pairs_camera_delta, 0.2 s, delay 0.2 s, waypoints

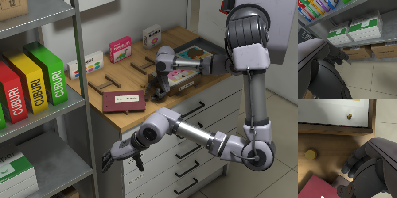R 8 -23 2059, -70 61 37, 71 53 46, 23, tips 15 28 124, 22 66 125, 5 66 125, -11 40 66, -27 38 59. L -82 225 1483, 0 81 59, 98 13 -18, 96, tips 15 12 123, 26 -105 124, 5 -106 125, -16 -106 122, -40 -102 103. Base. Camera 1239, 0 -81 -59

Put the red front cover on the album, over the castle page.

R: position x=-20 y=+7 z=+3 rotation rx=-0.2 ry=-0.5 rz=+1.5 grip=-3 thumb thumb_x=+0 thumb_y=+2 thumb_z=+0 index index_x=+0 index_y=-1 index_z=+0 ring ring_x=+0 ring_y=+0 ring_z=+0 little little_x=+0 little_y=+0 little_z=+0 | L: position x=+0 y=+0 z=+0 | base forward=+0 left=+0 turn_left=+0.0
